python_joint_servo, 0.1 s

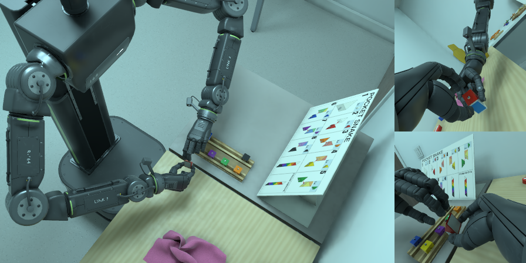R joints 38 52 -78 106 3 -1 116, 449 -47 91, -9 87 -49, 99 15 7, 10, tips 13 23 104, 13 53 105, 5 38 53, -9 36 47, -18 35 43. L joints 69 43 -105 107 12 7 45, 439 -20 126, 19 -54 -82, -10 82 -57, 36, tips 13 -15 104, 20 -64 105, 6 -64 105, -8 -33 54, -18 -33 49. Torso joints 777. Base. Camera 700 -488 1292, -22 41 -88, 83 55 5
right.servo_j([0.663, 0.905, -1.363, 1.843, 0.048, -0.018, 2.027])
right.gripper.move(0.010)
right.move_thumb(0.013, 0.023, 0.104)
right.move_index(0.013, 0.053, 0.105)
right.move_middle(0.005, 0.038, 0.053)
right.move_ring(-0.009, 0.036, 0.047)
right.move_little(-0.018, 0.035, 0.043)
left.servo_j([1.202, 0.748, -1.835, 1.861, 0.203, 0.125, 0.789])
left.gripper.move(0.036)
left.move_thumb(0.013, -0.015, 0.104)
left.move_index(0.020, -0.064, 0.105)
left.move_middle(0.006, -0.064, 0.105)
left.move_ring(-0.008, -0.033, 0.054)
left.move_little(-0.018, -0.033, 0.049)
torso.move(0.777)
base.move(0.000, 0.000, 0.000)

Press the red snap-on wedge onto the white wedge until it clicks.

right.gripper.move(0.000)
right.move_thumb(0.014, 0.037, 0.101)
right.move_index(0.015, 0.040, 0.101)
right.move_ring(-0.009, 0.035, 0.047)
left.servo_j([1.221, 0.765, -1.846, 1.876, 0.205, 0.133, 0.797])
left.gripper.move(0.037)
left.move_thumb(0.013, -0.015, 0.105)
left.move_index(0.021, -0.064, 0.105)
left.move_ring(-0.008, -0.033, 0.055)
left.move_little(-0.018, -0.033, 0.050)
